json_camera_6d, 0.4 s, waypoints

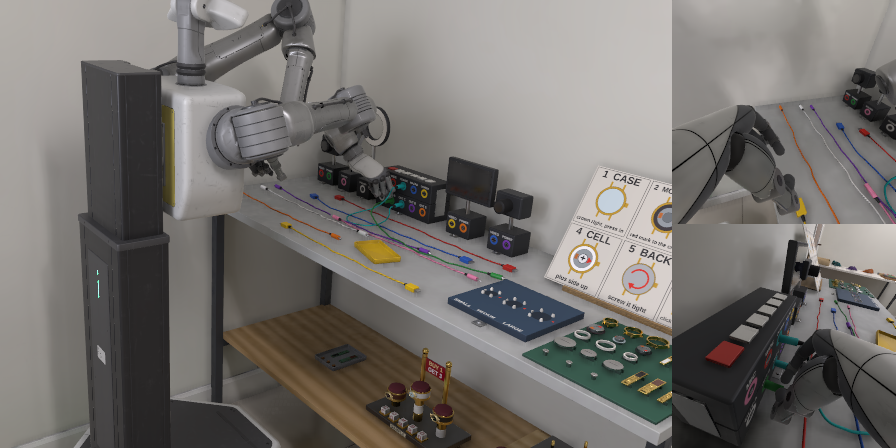R 144 -81 2185, 28 80 53, 61 28 -74, 0, tips 18 40 122, 19 65 124, 7 48 68, -11 46 60. L -161 -127 1942, 41 68 61, 62 28 -73, 17, tips 16 -27 122, 18 -74 123, 7 -47 80, -11 -44 71. Base. Camera 655, 6 -95 -32
{"right": {"position": [0.144, -0.081, 2.185], "rotation": [0.741, -0.529, 0.414, 0.613, 0.279, -0.739], "gripper": 0.000, "thumb": [0.018, 0.040, 0.122], "index": [0.019, 0.065, 0.124], "middle": [0.007, 0.048, 0.068], "ring": [-0.011, 0.046, 0.060]}, "left": {"position": [-0.161, -0.127, 1.942], "rotation": [0.671, -0.676, 0.305, 0.619, 0.284, -0.732], "gripper": 0.017, "thumb": [0.016, -0.027, 0.122], "index": [0.018, -0.074, 0.123], "middle": [0.007, -0.047, 0.080], "ring": [-0.011, -0.044, 0.071]}, "base": [0.000, 0.000, 0.000]}

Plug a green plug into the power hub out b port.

{"right": {"position": [0.103, -0.126, 2.161], "rotation": [0.742, -0.526, 0.416, 0.613, 0.280, -0.738], "gripper": 0.018, "thumb": [0.016, 0.028, 0.122], "index": [0.017, 0.075, 0.124], "middle": [0.007, 0.047, 0.078], "ring": [-0.011, 0.044, 0.070]}, "left": {"position": [-0.162, -0.128, 1.942], "rotation": [0.671, -0.677, 0.304, 0.619, 0.284, -0.733], "gripper": 0.016, "thumb": [0.016, -0.027, 0.122], "index": [0.018, -0.074, 0.123], "middle": [0.007, -0.047, 0.079], "ring": [-0.011, -0.044, 0.071]}, "base": [0.000, 0.000, 0.000]}
